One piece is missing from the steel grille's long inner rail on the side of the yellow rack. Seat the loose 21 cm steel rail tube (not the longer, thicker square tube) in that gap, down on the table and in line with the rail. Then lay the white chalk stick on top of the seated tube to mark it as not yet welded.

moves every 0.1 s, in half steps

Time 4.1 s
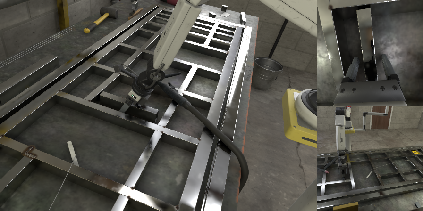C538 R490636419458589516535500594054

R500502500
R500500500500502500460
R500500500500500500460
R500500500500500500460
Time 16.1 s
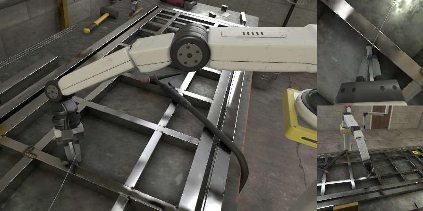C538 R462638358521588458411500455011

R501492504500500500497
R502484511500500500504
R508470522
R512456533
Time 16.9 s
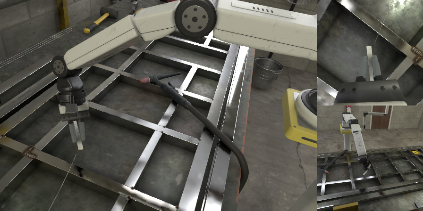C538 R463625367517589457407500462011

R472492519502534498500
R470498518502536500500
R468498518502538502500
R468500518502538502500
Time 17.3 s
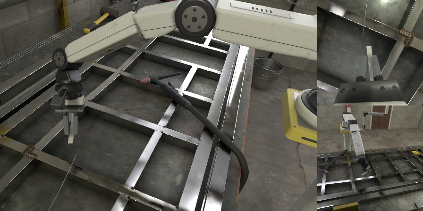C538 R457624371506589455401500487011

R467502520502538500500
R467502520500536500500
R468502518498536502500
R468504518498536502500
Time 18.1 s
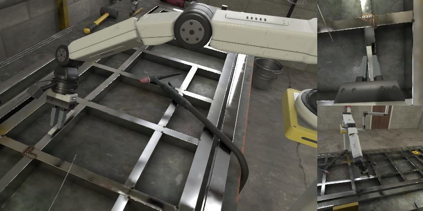C538 R445626378484588456406500533011

R498514502
R498510500
hold
hold
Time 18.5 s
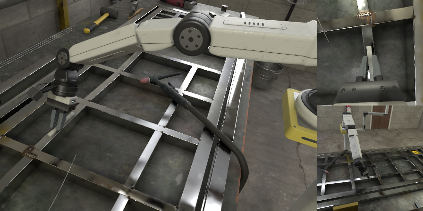C538 R445628378483588456406500535011

hold
R500500500500500500521
hold
hold
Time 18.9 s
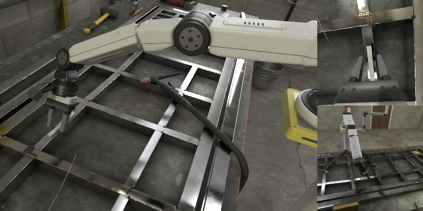C538 R445628378483588456406500535032

hold
R500494500
R502484500
R506466499500500500507
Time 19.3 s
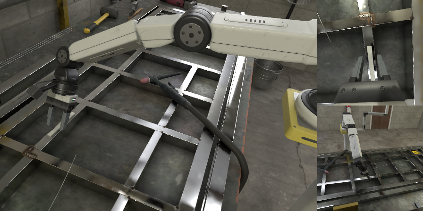C538 R445626378483588456406500535032

R515446497500500498500
R525434495498500498516
R536432493498500498500
R545432491500500498513
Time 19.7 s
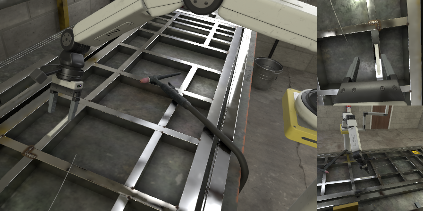C538 R451612377484588455406501535062

R547432491
R544440493500498502503
R534458495500498502500
R521474496
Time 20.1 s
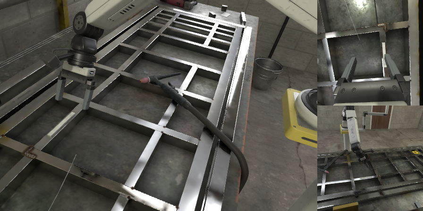C538 R459601376484588456406500535068

R509488498
hold
hold
hold
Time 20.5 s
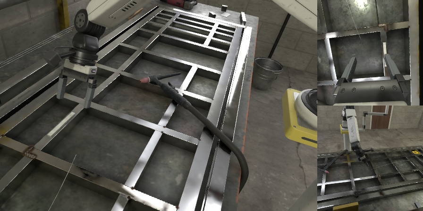C538 R460600375484588456406500535068

hold
hold
hold
hold
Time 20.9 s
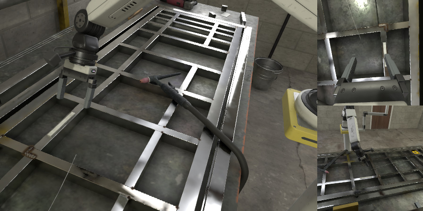C538 R460600375484588456406500535068

done
